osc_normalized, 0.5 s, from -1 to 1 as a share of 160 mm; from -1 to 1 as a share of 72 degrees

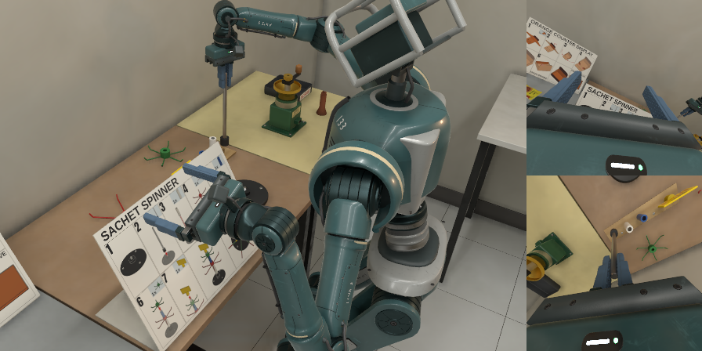R 545 -281 263, 0 0 -100, 47 89 0, 11. L 338 416 404, 98 -16 -7, -13 -95 29, 110. Base. Camera -59 1085 1004, 26 -77 -58, -93 -36 5

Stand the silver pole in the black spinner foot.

[-0.419, 0.496, 0.013, 0.000, 0.000, 0.000, 1.00, 0.000, 0.000, 0.000, 0.000, 0.000, 0.000, -1.00, 0.000, 0.000, 0.000]
